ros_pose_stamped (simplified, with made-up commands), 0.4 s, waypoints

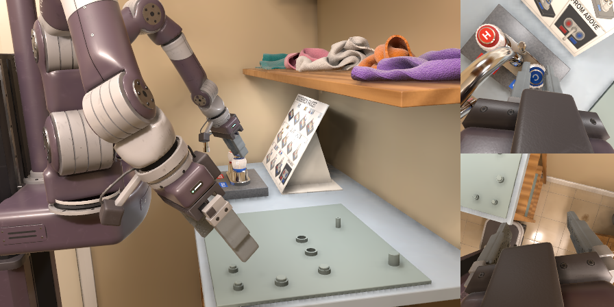R 276 -393 187, 50 23 -83, 43 -90 1, 94. L 404 401 132, 45 28 -85, 53 -85 0, 24. Base. Camera 230 -970 423, 10 97 -21, 99 -12 -6
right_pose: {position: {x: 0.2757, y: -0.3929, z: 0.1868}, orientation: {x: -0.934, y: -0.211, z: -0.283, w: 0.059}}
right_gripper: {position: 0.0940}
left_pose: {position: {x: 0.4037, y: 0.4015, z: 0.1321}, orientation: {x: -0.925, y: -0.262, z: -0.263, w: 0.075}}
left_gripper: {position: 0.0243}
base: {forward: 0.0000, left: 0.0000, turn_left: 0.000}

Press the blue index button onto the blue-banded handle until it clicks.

right_pose: {position: {x: 0.2759, y: -0.3931, z: 0.1866}, orientation: {x: -0.933, y: -0.215, z: -0.283, w: 0.059}}
left_pose: {position: {x: 0.4036, y: 0.4014, z: 0.1279}, orientation: {x: -0.926, y: -0.261, z: -0.262, w: 0.075}}
left_gripper: {position: 0.0122}
base: {forward: -0.0003, left: 0.0000, turn_left: 0.000}
